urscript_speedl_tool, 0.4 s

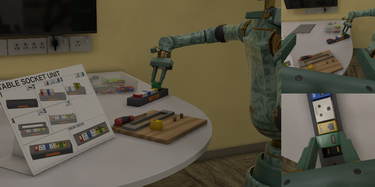R 83 461 2208, -27 86 -42, -84 0 54, 38. L 384 100 1410, -53 7 85, 82 30 49, 110. Base. Camera 545, 0 23 97, 100 0 0

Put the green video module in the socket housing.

speedl(in_tool([-0.010, -0.001, 0.021, 0.00, 0.00, 0.00]), a=5) # right
rq_move(190) # right
speedl(in_tool([0.000, 0.000, 0.000, 0.00, 0.00, 0.00]), a=5) # left
rq_move(0) # left
set_base([0.000, 0.000, 0.000])
